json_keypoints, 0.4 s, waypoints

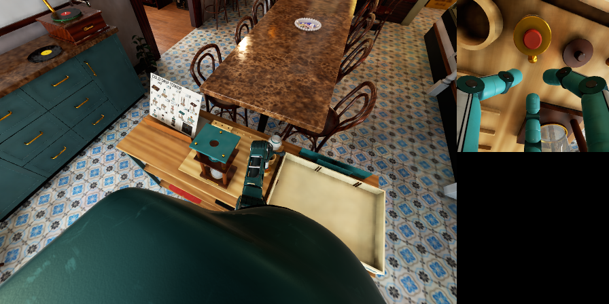R 525 170 120, -1 0 -100, -100 1 1, 30, tips 0 -24 152, 20 12 152, -20 11 152. Base. Head 38 59. Camera 84 42 934, 41 32 -85, 62 -79 0
{"arm": {"points": [526.0, 169.5, 240.2, 550.0, 169.7, 120.0, 500.0, 170.1, 120.4], "thumb": [0.0, -23.8, 152.4], "index": [20.0, 11.6, 152.0], "middle": [-19.9, 11.5, 152.2]}, "base": [0.0, 0.0, 0.000], "head": [0.665, 1.024]}

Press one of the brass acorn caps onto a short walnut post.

{"arm": {"points": [524.2, 170.3, 191.6, 549.7, 170.8, 71.6, 499.0, 171.1, 71.6], "thumb": [0.0, -24.1, 152.5], "index": [20.6, 11.6, 152.2], "middle": [-20.5, 11.5, 152.3]}, "base": [0.0, 0.0, -0.001]}
